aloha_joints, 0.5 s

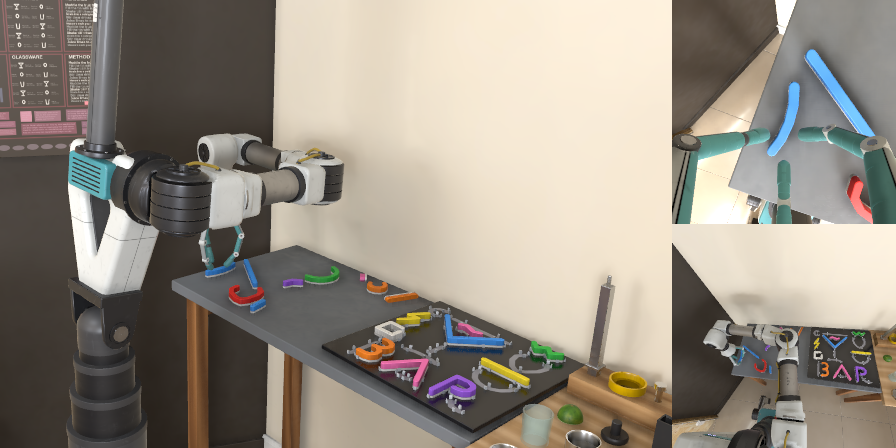R joints 92 -2 -91 83 -95 88 4, 437 201 37, 0 1 -100, -15 -99 -1, 37, tips 0 -25 199, 21 12 200, -21 12 199. Torso joints 266. Base. Camera -766 -1399 833, 67 66 -32, 71 -70 5
[1.601, -0.033, -1.593, 1.449, -1.655, 1.535, 0.063, 0.21, 0.000, -0.025, 0.199, 0.021, 0.012, 0.200, -0.021, 0.012, 0.199, 0.266, 0.000, 0.000, 0.000]

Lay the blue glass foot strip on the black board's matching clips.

[1.572, -0.042, -1.618, 1.430, -1.672, 1.517, 0.056, 0.12, 0.000, -0.017, 0.199, 0.012, 0.007, 0.200, -0.014, 0.009, 0.199, 0.266, 0.000, 0.000, 0.000]
